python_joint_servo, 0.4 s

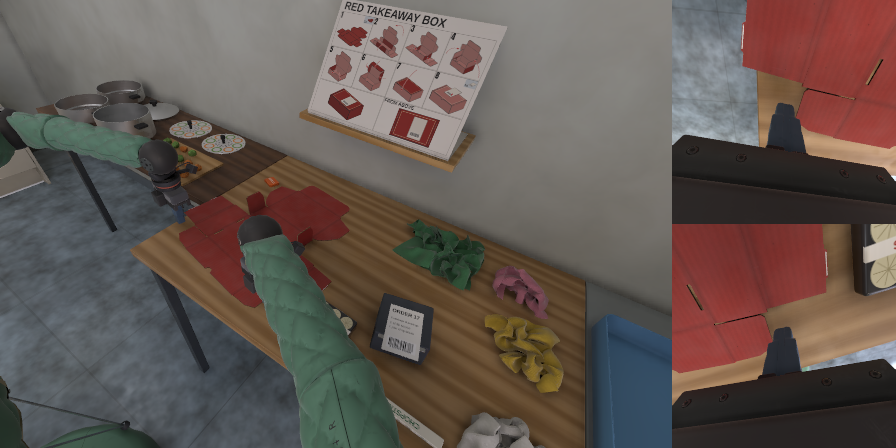R joints 114 51 -113 122 -79 79 -112, 646 -201 835, 0 0 -100, -1 -100 0, 0. L joints 95 54 -89 122 94 -92 68, 647 207 835, 1 0 -100, 0 -100 0, 0. Torso joints 446. Base. Camera 394 -571 1475, 60 45 -66, 66 -75 8
right.servo_j([1.996, 0.885, -1.966, 2.128, -1.384, 1.382, -1.959])
right.gripper.move(0.000)
left.servo_j([1.650, 0.939, -1.554, 2.130, 1.640, -1.609, 1.190])
left.gripper.move(0.000)
torso.move(0.446)
base.move(0.000, 0.000, 0.000)

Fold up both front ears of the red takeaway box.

right.servo_j([1.973, 0.871, -1.991, 2.130, -1.416, 1.347, -1.944])
left.servo_j([1.618, 0.929, -1.568, 2.134, 1.602, -1.584, 1.203])
